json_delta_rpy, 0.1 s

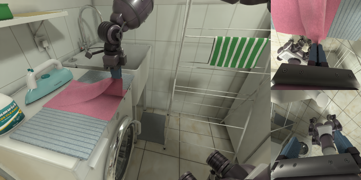R 454 73 1070, 0 0 -100, 0 -100 0, 94. L -278 591 983, 4 4 -100, 71 70 6, 3. Camera -451 108 1260, 39 72 -58, 87 -49 -2

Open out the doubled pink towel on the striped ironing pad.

{"left": {"position": {"x": 15.1, "y": 13.9, "z": -5.8}, "rotation": {"roll": 0.6, "pitch": -0.6, "yaw": 0.0}, "grip": 0.00}}
